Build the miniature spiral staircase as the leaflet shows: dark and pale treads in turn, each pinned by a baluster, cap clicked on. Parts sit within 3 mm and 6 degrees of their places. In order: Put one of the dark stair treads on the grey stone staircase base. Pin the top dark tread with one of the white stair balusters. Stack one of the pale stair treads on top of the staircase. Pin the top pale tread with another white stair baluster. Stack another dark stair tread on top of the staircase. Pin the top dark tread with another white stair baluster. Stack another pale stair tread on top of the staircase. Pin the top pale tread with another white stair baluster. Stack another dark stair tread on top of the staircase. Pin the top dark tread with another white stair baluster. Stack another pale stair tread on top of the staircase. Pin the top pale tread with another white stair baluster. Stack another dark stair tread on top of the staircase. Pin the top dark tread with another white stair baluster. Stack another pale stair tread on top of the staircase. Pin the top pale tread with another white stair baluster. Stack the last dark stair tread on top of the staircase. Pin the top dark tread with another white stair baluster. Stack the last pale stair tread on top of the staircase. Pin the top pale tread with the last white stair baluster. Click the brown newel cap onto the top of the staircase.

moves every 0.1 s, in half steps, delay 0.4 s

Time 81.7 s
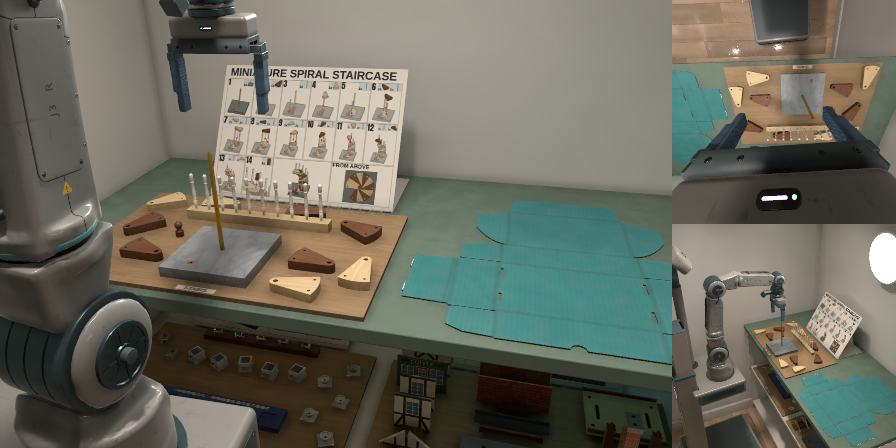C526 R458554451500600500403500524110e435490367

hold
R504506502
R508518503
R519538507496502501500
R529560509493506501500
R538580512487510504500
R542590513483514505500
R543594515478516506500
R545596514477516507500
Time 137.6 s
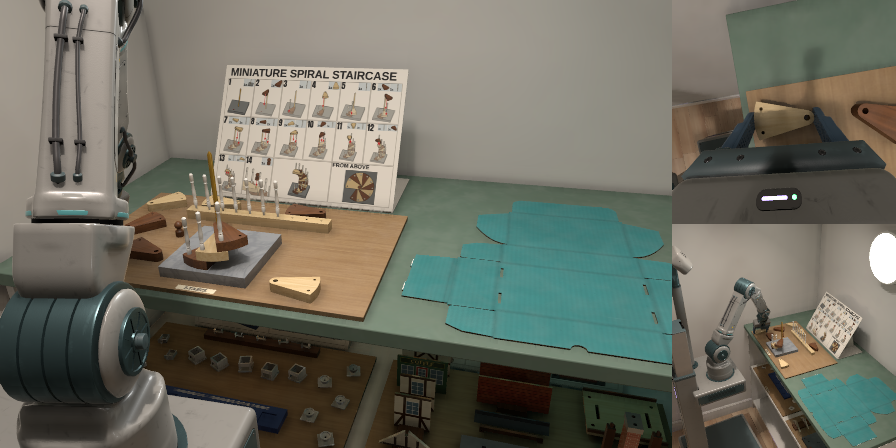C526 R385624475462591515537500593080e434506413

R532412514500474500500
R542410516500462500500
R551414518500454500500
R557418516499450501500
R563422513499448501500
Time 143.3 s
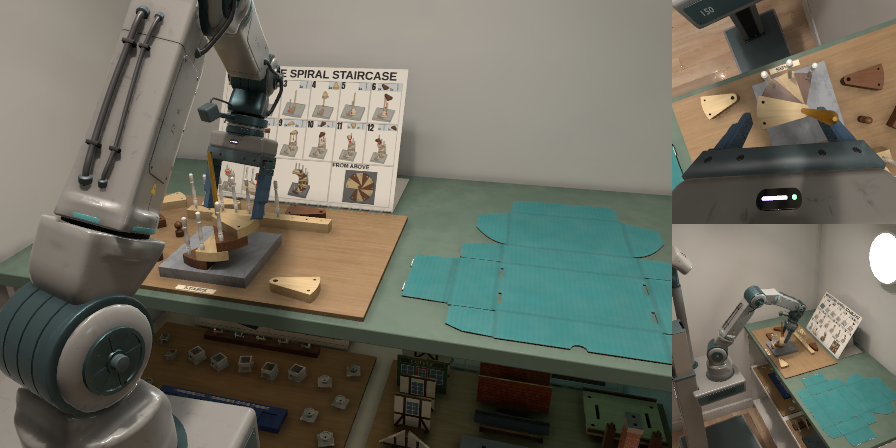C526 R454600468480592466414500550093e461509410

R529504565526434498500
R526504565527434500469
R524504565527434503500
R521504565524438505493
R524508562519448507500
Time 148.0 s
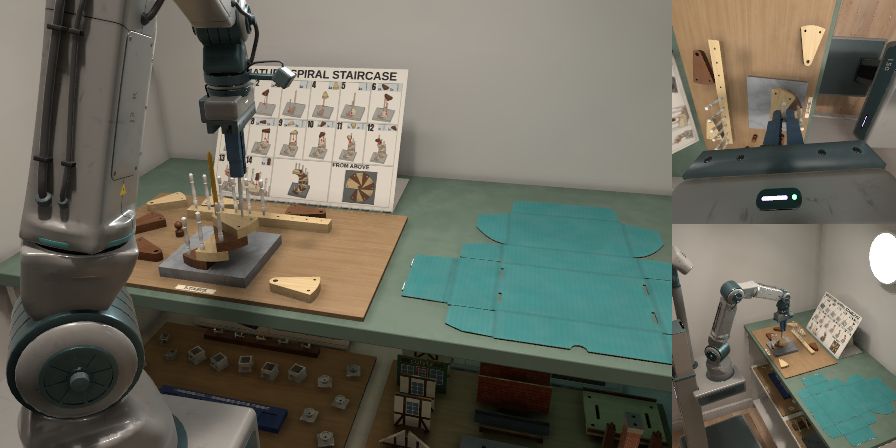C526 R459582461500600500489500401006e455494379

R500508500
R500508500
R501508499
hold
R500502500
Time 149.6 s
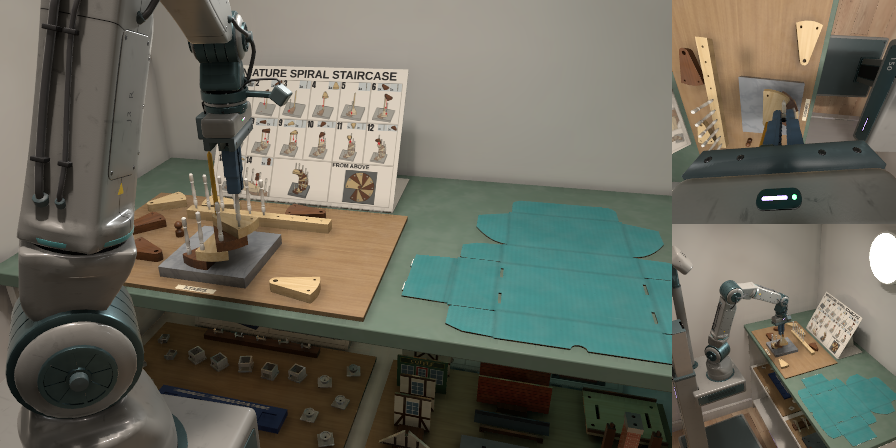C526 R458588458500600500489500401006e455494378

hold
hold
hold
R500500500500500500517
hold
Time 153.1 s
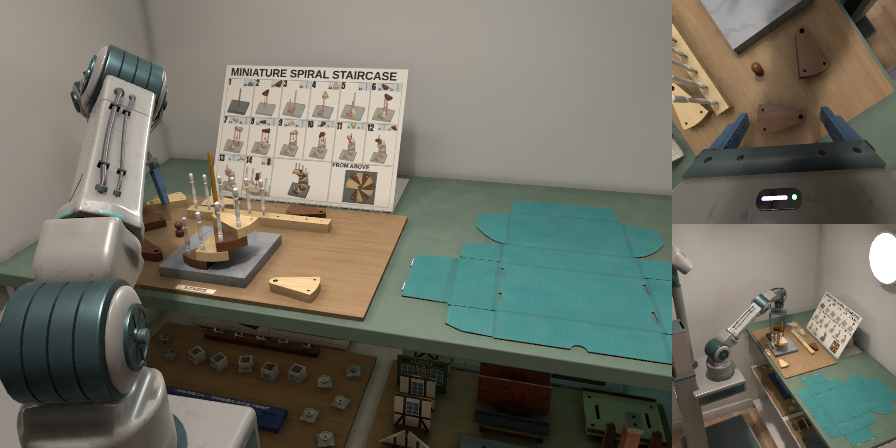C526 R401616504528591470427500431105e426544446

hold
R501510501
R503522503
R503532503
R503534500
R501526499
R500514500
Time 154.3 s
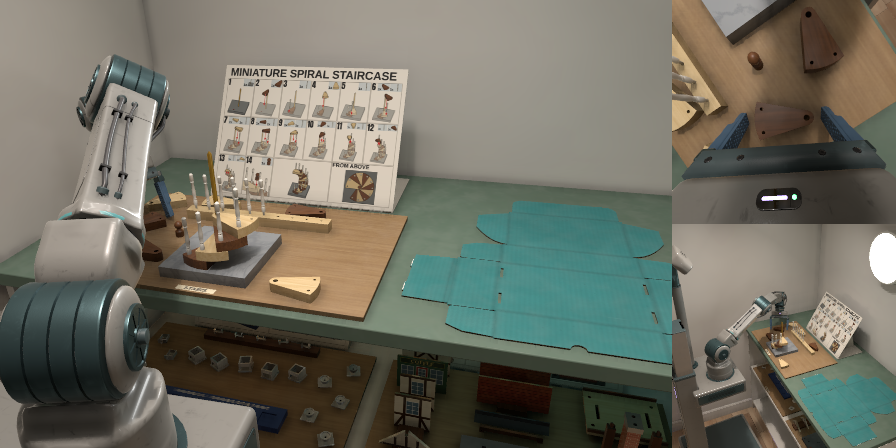C526 R402623504528591470428500431105e426547447

R500500500500500500460
R500498500500500500490
R500496500500500500490
R500484500500500500490
R503468500
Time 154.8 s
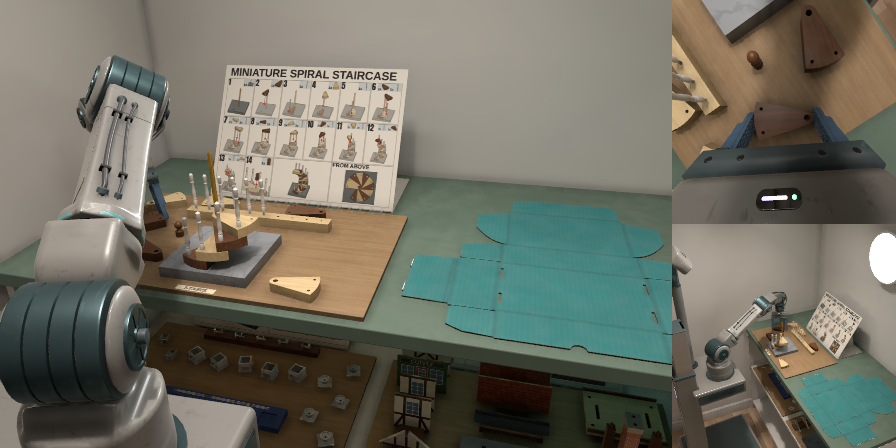C526 R402624504528591470428500431081e425548448

R514440501501506501500e513476491
R530418500500512500500e523470487
R550406498500522500500
R560406495500530500500
R571410489500538500500
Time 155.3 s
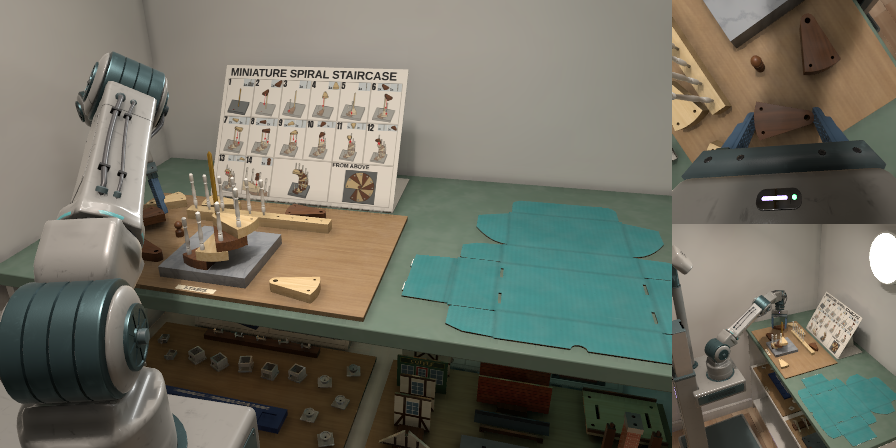C526 R402619504528591470428500431080e425546447

R576414483499538499500
R581420476499538499500
R581426470500538500500
R584432462500540500500
R584438453499540501500
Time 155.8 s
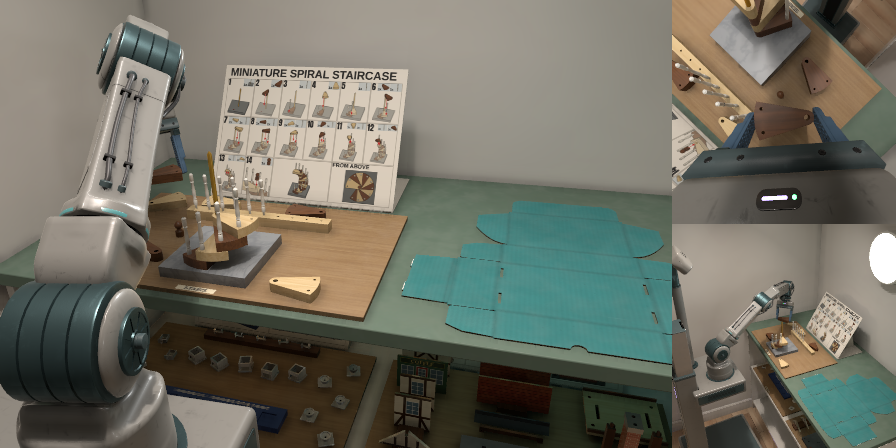C526 R416596503520592465413500451080e434536442

R584446443499538501500
R581452435500536500500e554444432
R574462430499530499500
R564472431500520500500
R545484443500512500500
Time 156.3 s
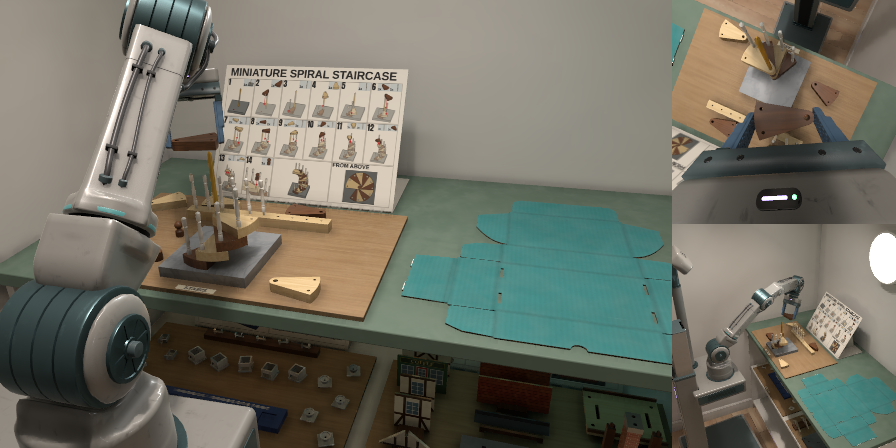C526 R437578493506591460401500484080e447523432

R526490460
R511498482
R504500496
hold
hold
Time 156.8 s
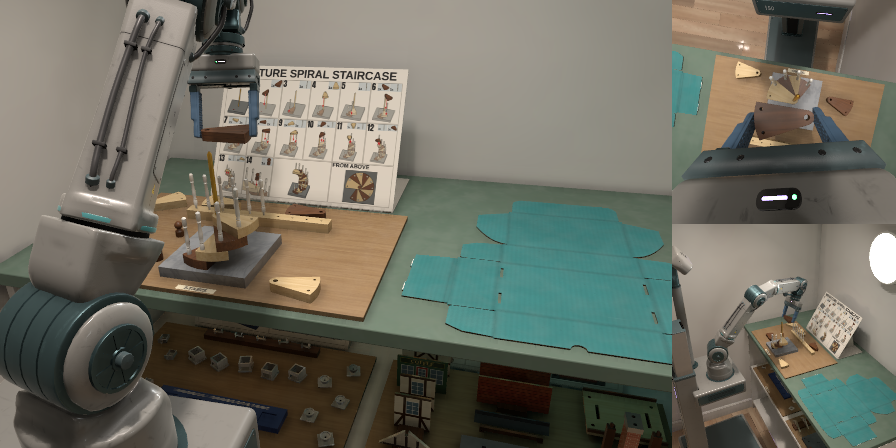C526 R453571477499592460400500504080e457510414

R501500489
R500502479
R499506472
R500510473
R501514483
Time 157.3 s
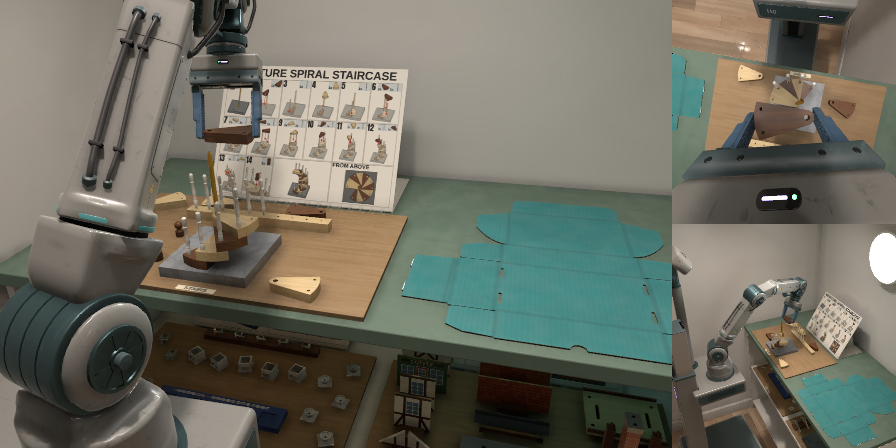C526 R454571475499591460400500504080e457509411

R499514493
R500516500
R500518500
R500526500
R500538500
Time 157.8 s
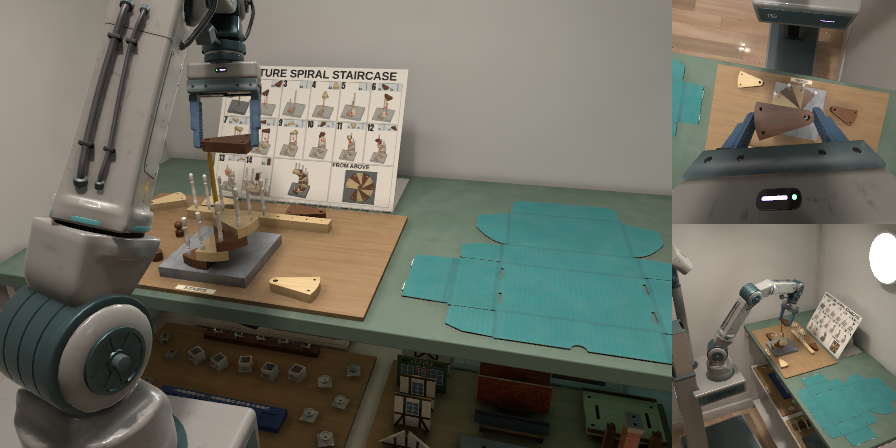C526 R454573469499592460400500504080e457505406

R500556500
R500572500
R500580500
R500578500e517520522
R500562500
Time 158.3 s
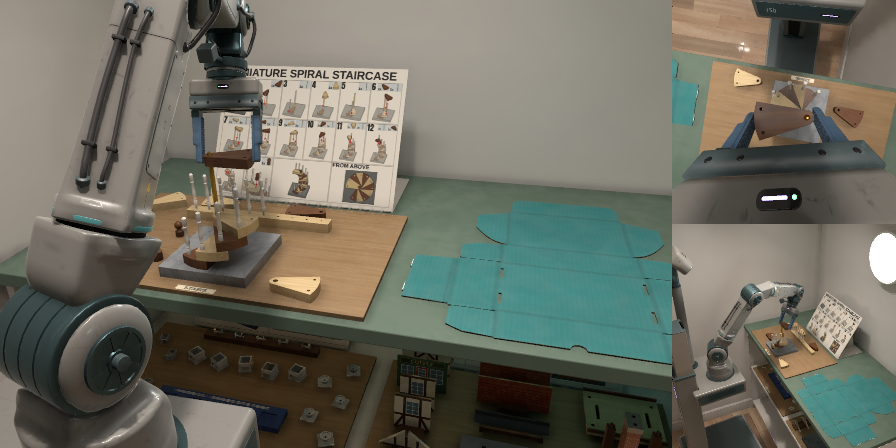C526 R454581469499591460400500504080e457506408

R499546499
R499528499
R500516500
hold
hold
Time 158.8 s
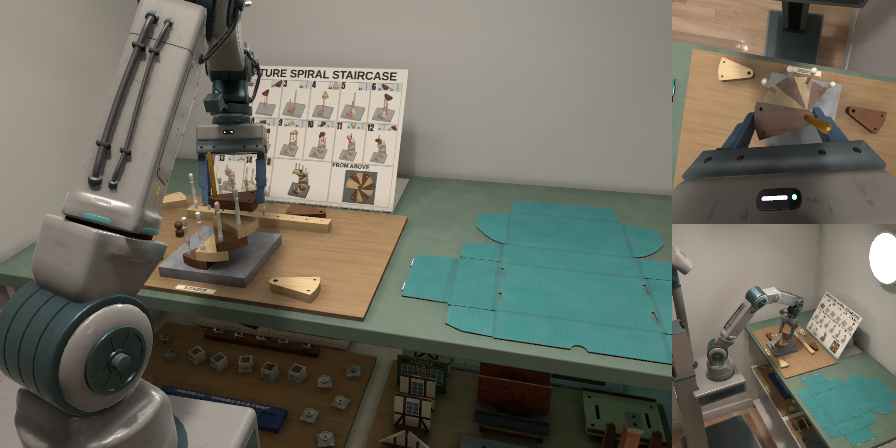C526 R454598469499591459400500504080e461510413

R499500499500500500513
hold
R500500500
hold
R501498501
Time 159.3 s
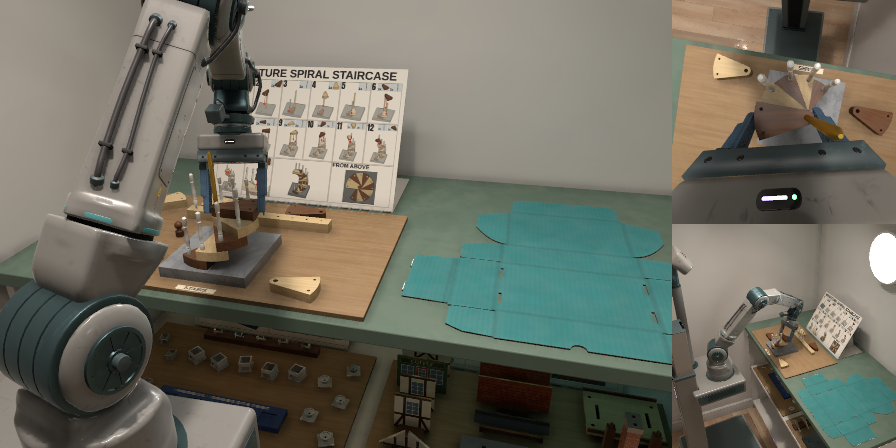C526 R454602469498591460400500504080e461512414

R500488506
R499478511500498500500
R502466523
R505460533504492499500
R512464552514478501500
R515474567524464503481
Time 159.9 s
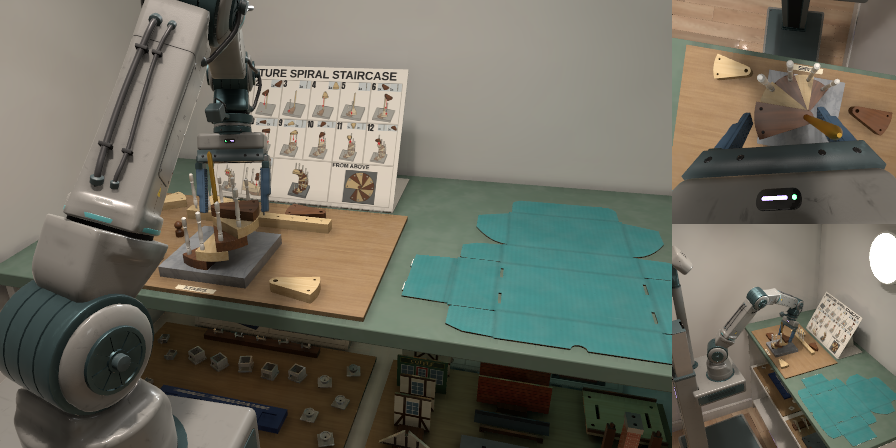C526 R454602469498591460400500504093e461511414

R519486580529456506500
R520498585532452509460
R518510586533450510460
R517520582532450512478e532522512
R512530570525460513500e535528517
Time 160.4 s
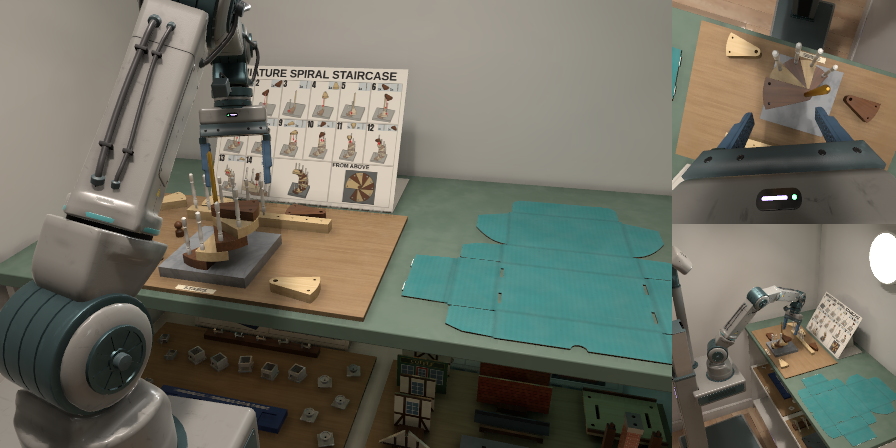C526 R456593480503595468401500489074e460512415

R510538556517472509500e529530520
R504540534510484505500e518524516
R501540513
R500534500
R501526499
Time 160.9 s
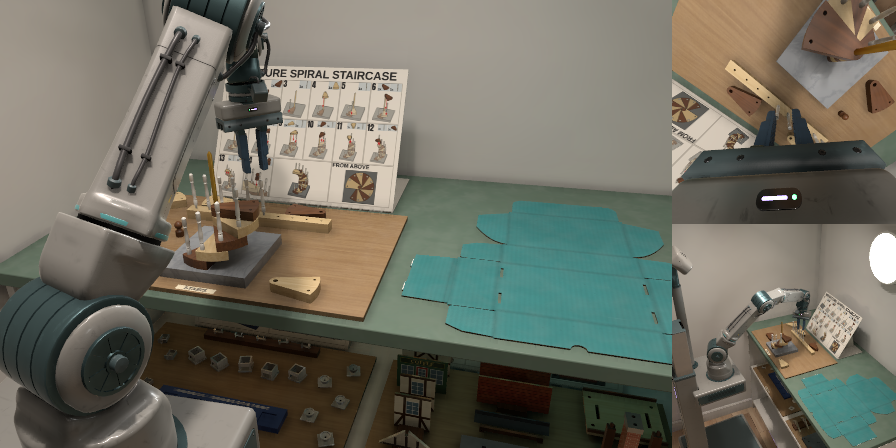C526 R461595501502600495414499450023e466517419

R500516500
hold
hold
hold
R500498500500500500483
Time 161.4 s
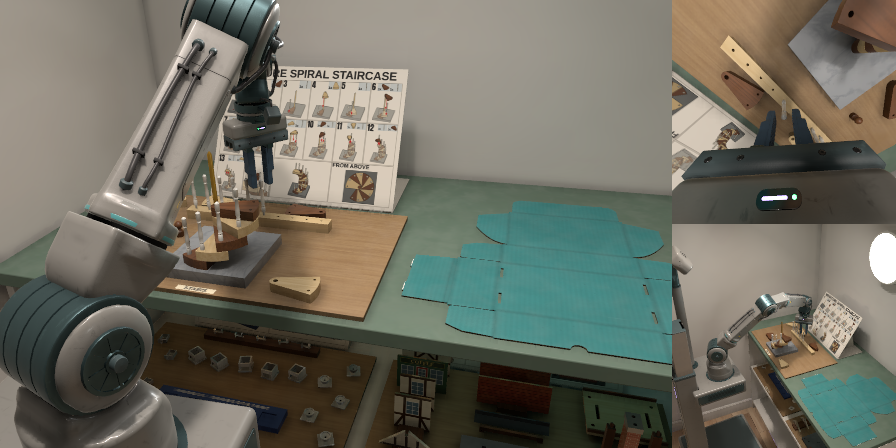C526 R461604505500600499417500444023e469522422

hold
R500500500
hold
R500496500
R500486500
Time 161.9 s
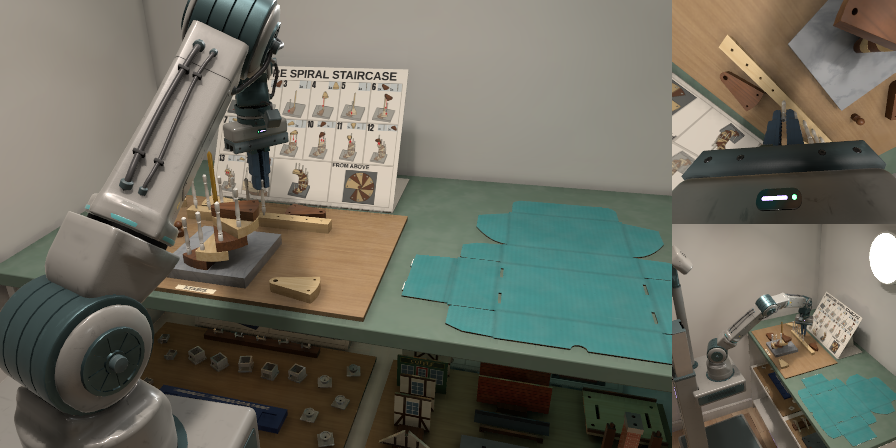C526 R461605505500600500417500444006e469522422

R500474500
R500466497
R499458490500508500500
R498452477500522500500
R499448466500538500500
R498450462500554500500
R498454459500562500500
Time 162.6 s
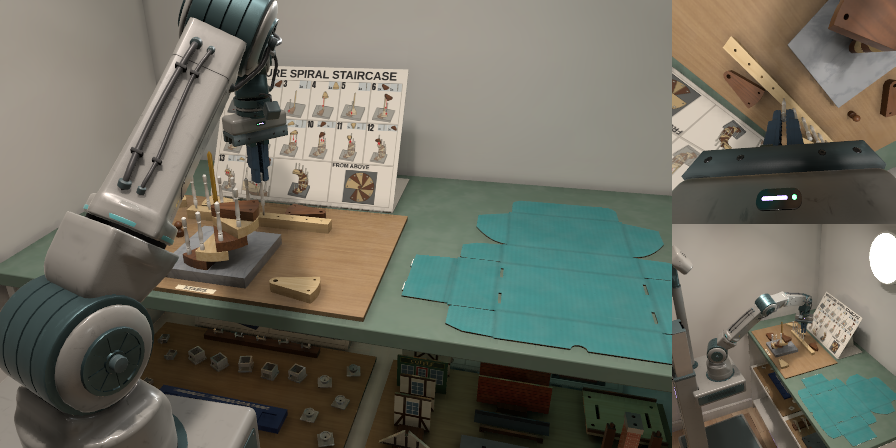C526 R461601505500600500417500444006e468520421

R496458457500564500500
R498460456500564500500
R497462455499564501500e478466455
R495464453499564501500e478468455
R497466452500564500500e473468452
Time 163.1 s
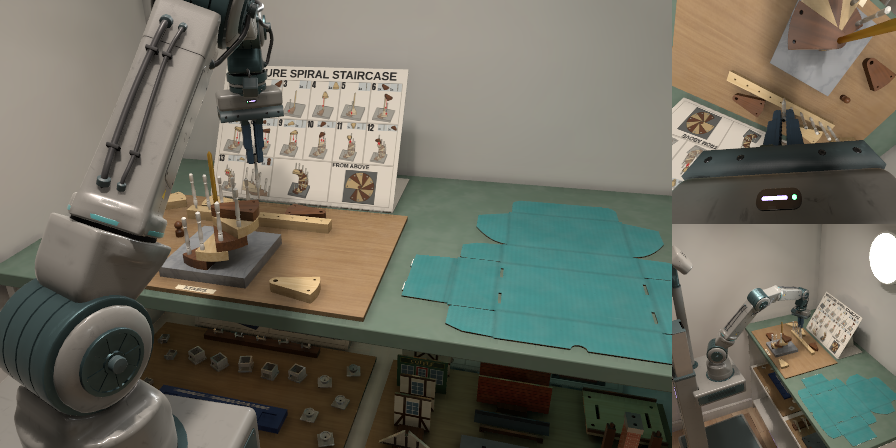C526 R461590498500600500404500472006e463511412

R498468450500566500500e470470452
R497470449500566500500
R497474446499560501500
R496478442499554501500
R496490447499540499500
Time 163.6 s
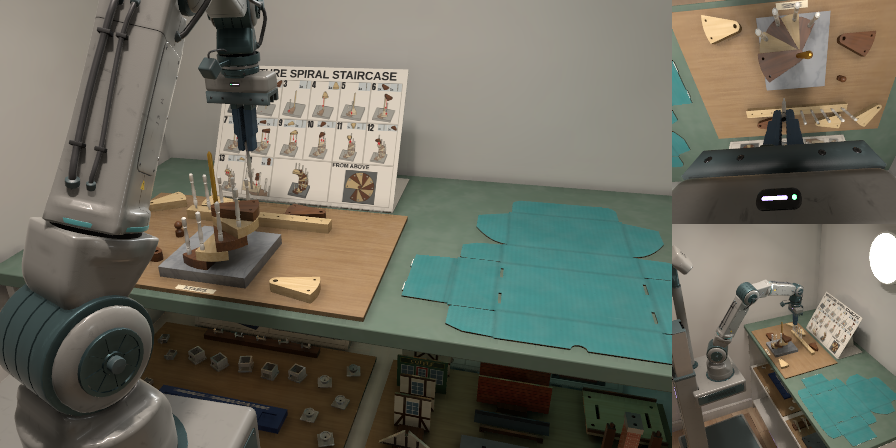C526 R460579485500600500406500534006e456501399

R496508460499524499500
R498522477
R502528490499502501500
R500522497
R500512500
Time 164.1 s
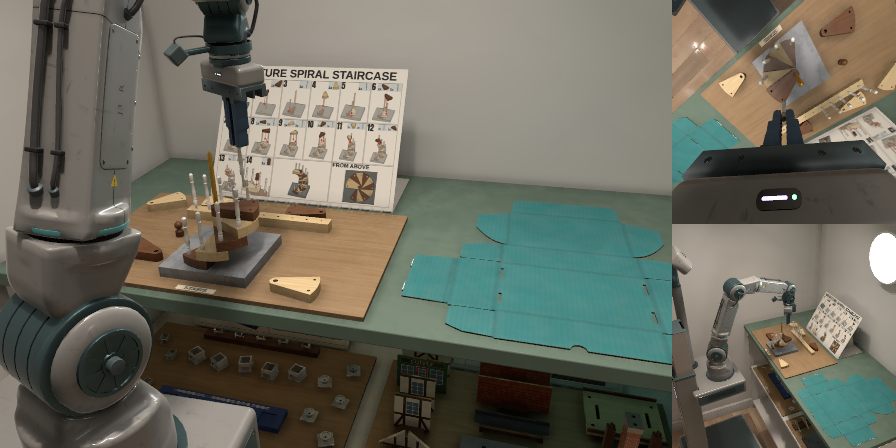C526 R459573472500600500432500574006e448495386

hold
hold
hold
R507500496
R515500492500500503500
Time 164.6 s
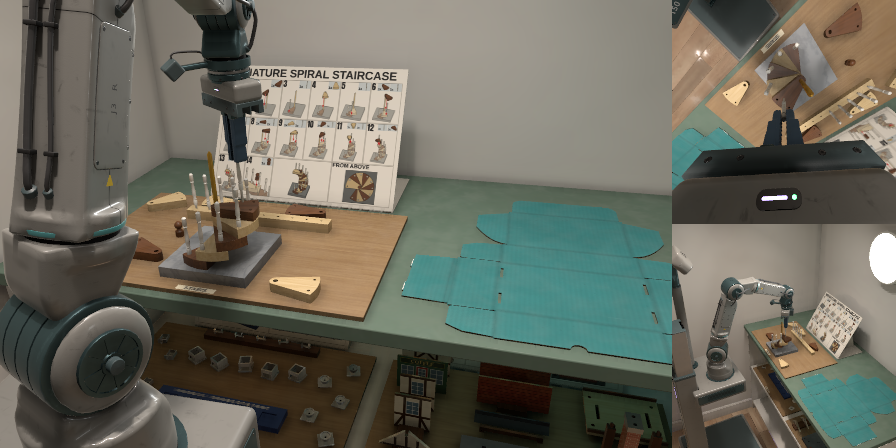C526 R458578468500600500438500578006e447494385

R519504488500500506500
R518508490
R510510493500500503500
R504508499499500501500
R501508499
R500508500
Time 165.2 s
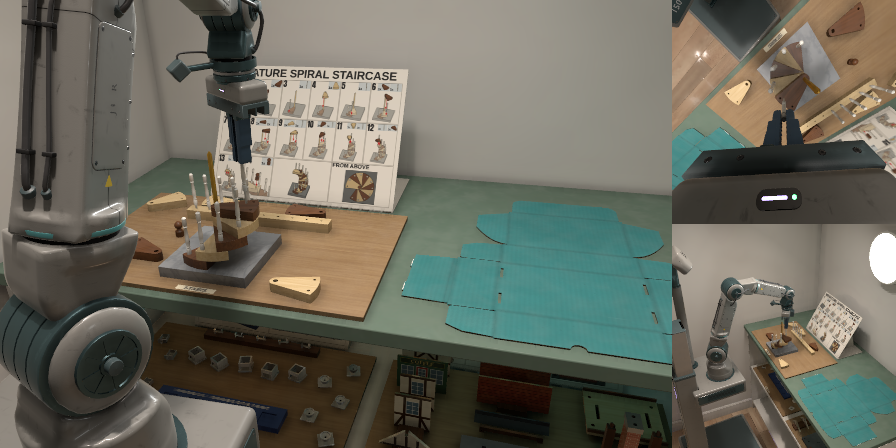C526 R460579467499600500437499578006e448494385

R500508500
R500506500
hold
hold
hold
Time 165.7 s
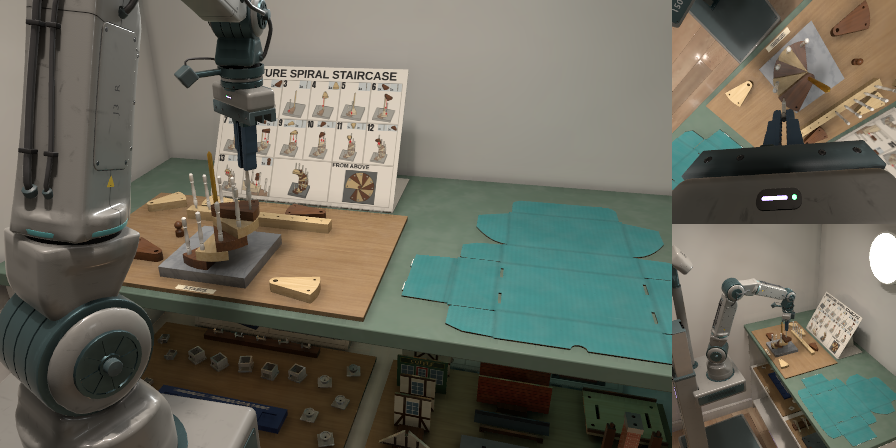C526 R462581466497600499438499578006e449494385

R500506500
R500514500
R500516500
R500514500
R500512500
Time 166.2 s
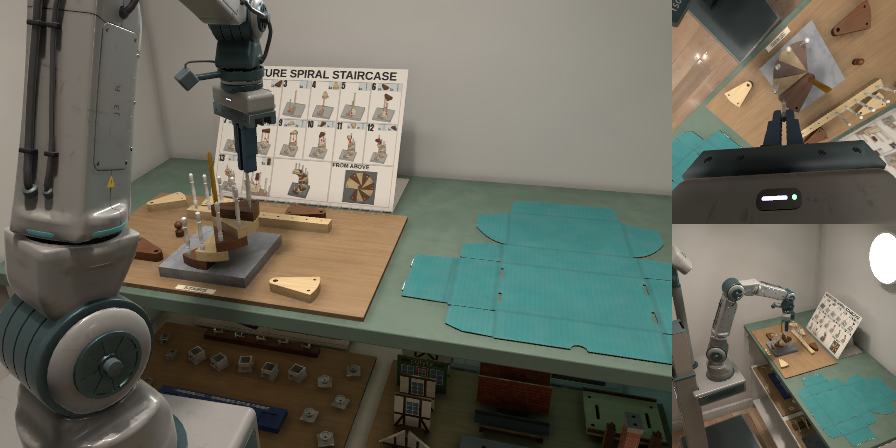C526 R462582466497600499438499578006e449494385

R499510501
R499508501
R500506500
hold
hold
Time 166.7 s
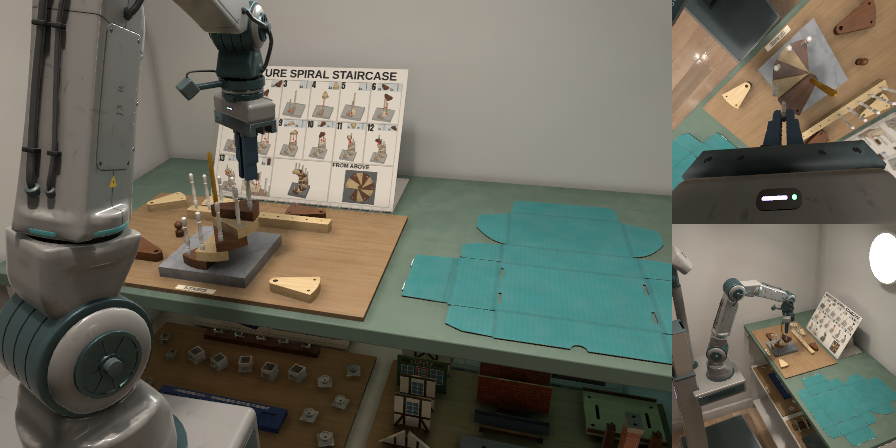C526 R462586466497600499438499578006e449495386

hold
R499500499500500500517
hold
hold
hold
R500494500
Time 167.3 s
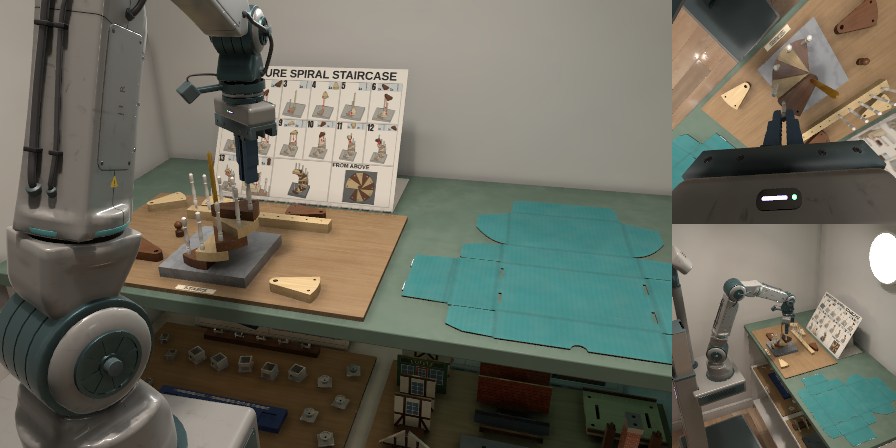C526 R462587466497600499438499578006e450495387

R500482500
R503468497
R507460493
R517468480497496503500
R530488462494488505500
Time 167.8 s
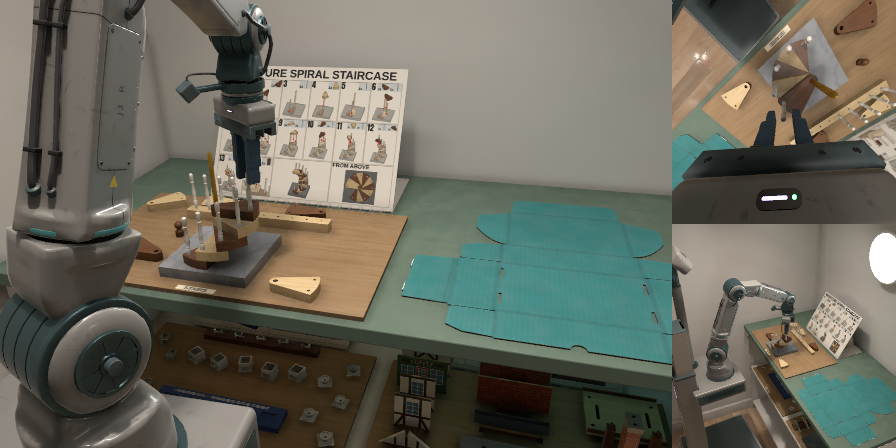C526 R462586466497600499438499578023e450495386

R541516447490478509500
R546542440485466513500
R543564443482460516527
R538576447479458516500
R534582451477458513540
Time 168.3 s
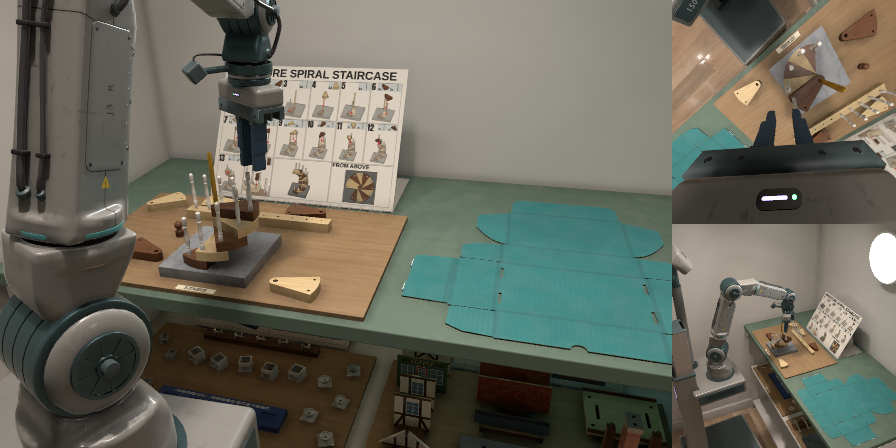C526 R466580460494600496433499574023e448494383

R528586456475458511539e563532546
R523588466477462507539
R517584474481468506500
R511570482487478504500
R506550492493490501500
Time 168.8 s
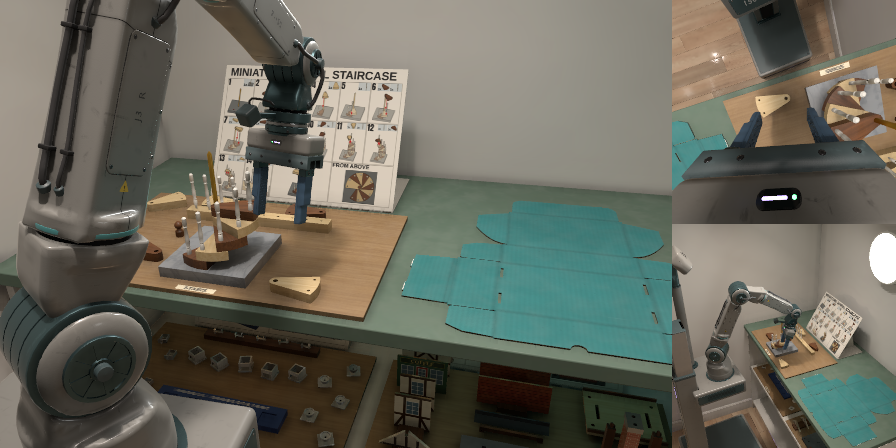C526 R476597446486596475411499546079e458497388

R503528497
R500512500
hold
hold
R500510500
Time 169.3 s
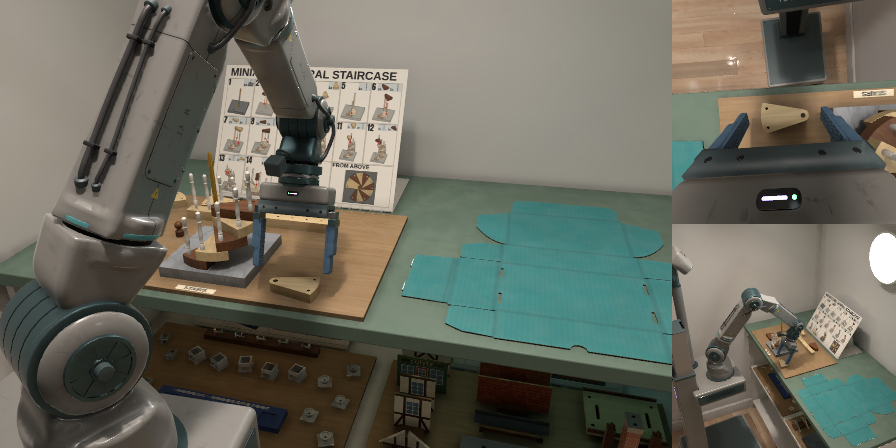C526 R479614441489591461404500527104e469505399

R500522500
R500532500
R500534500
R499526499
R500516500
hold
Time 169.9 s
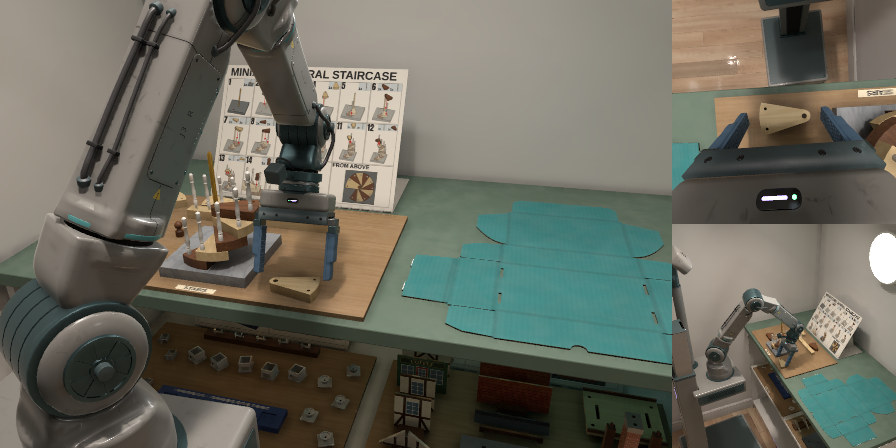C526 R479618441489591461404500528104e470507400

R500502500500500500460
R500500500500500500460
R500500500500500500460
R500500500500500500490
R500496500500500500490
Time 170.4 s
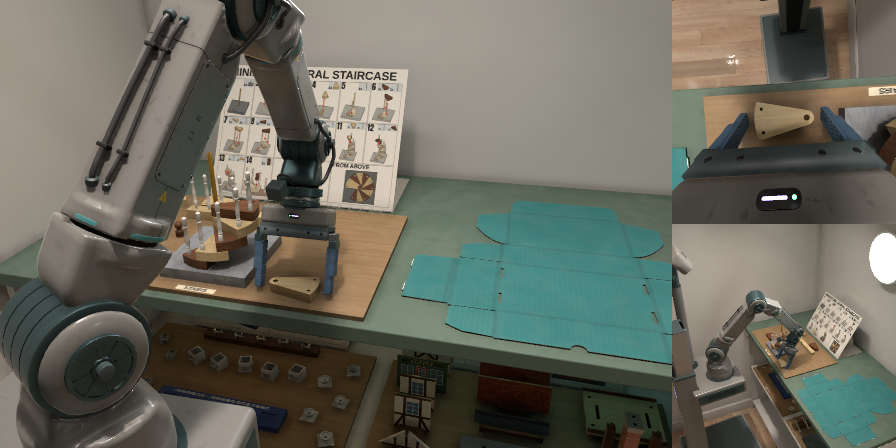C526 R479624441489591461404500528104e472509403

R500484500500500500490
R501466501
R500438506
R499414511
R498396521500498500500
R496390531500496500500
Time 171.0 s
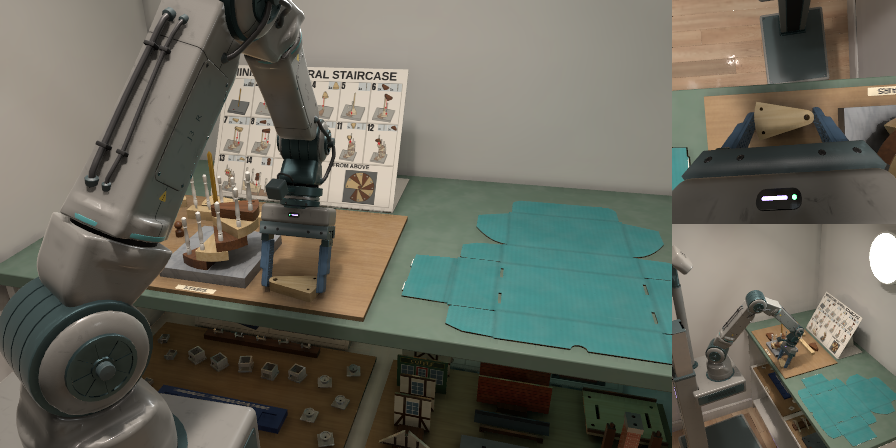C526 R479623441489591461404500528080e472509402

R495390542500486500500e481488488
R492396548499474501500
R487404555499462501500
R478410563500454500500
R468420569500450500500
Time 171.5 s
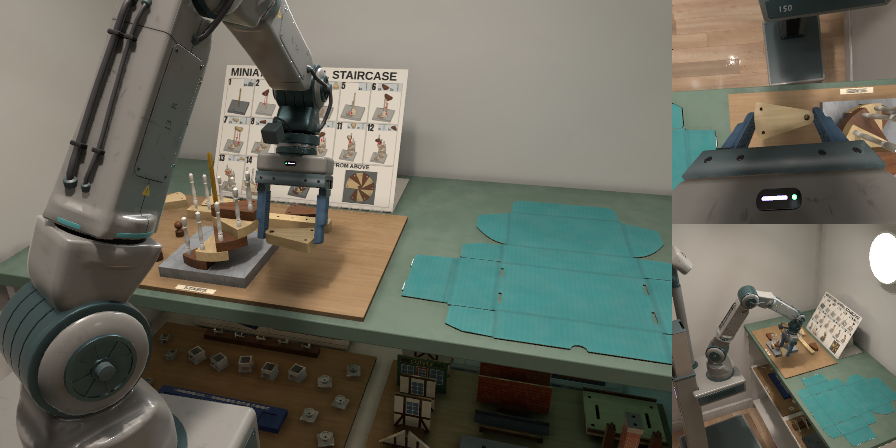C526 R479601445490592461404500526080e465502396

R457432574500450500500
R441450575499452499500
R427466571499452499500
R416490559500458500500
R417508545500468500500
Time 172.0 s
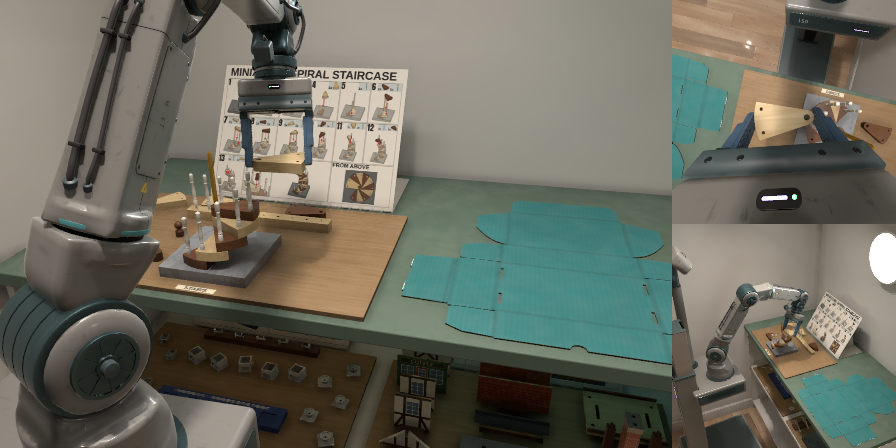C526 R475576460503592460400500493080e461502399

R435516526500480500500
R457514515
R481508506
hold
R500500500
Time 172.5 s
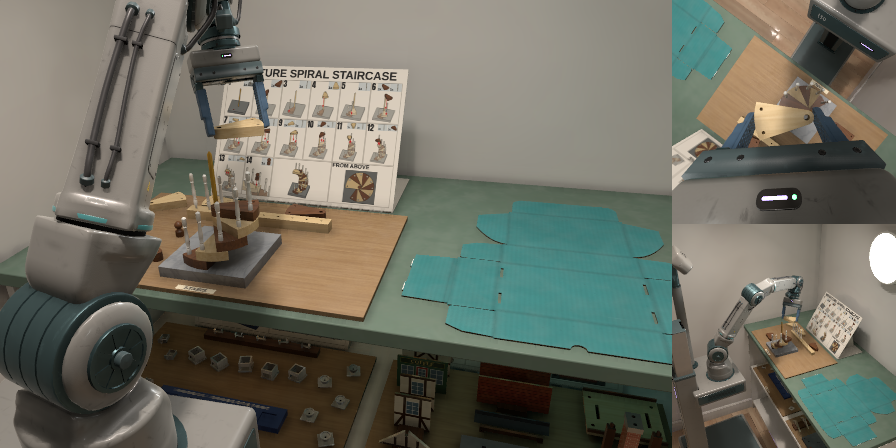C526 R459568475517591463409500459080e455507411

hold
R500500497e509502498
R506502489
R514504479
R514506474
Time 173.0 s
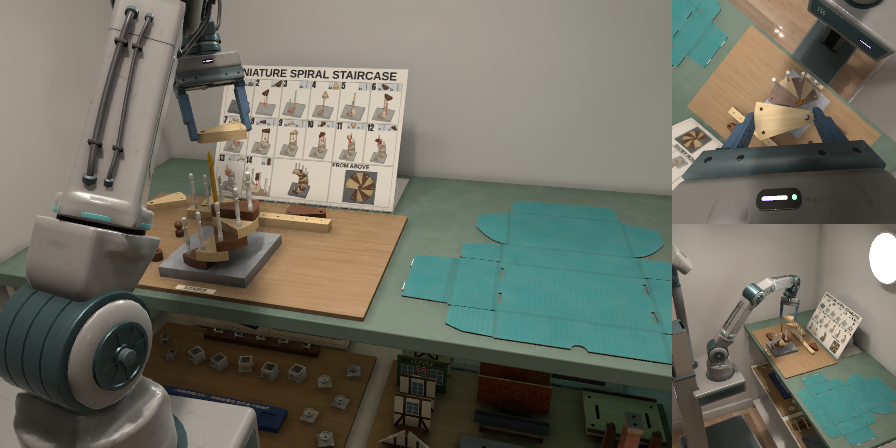C526 R451571478519591464411500454080e453509413

R513510475
R508514485
R503516494
R500518500
R500520500
